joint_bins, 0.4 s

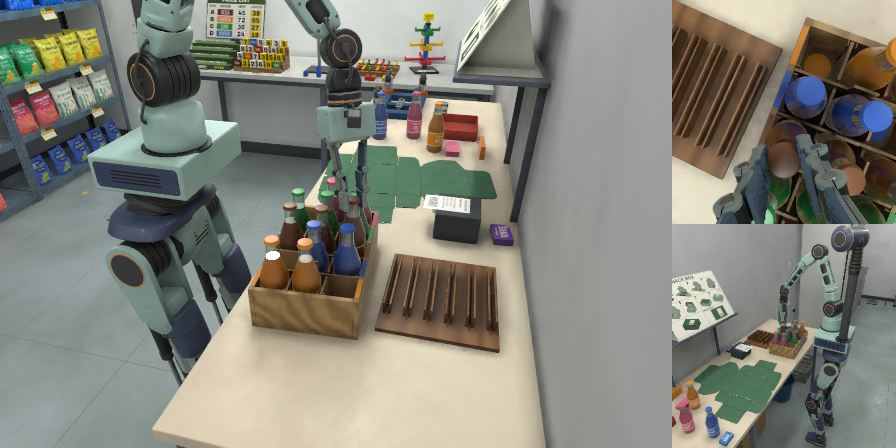R joints 19 18 22 128 -32 32 79, 435 -42 213, 14 -16 -98, -76 -64 0, 26. Torso joints 443. Base. Camera 617 -853 655, -22 83 -52, 97 26 0

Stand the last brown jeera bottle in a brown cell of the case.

117 141 116 130 111 115 146 25 128 128 128 128
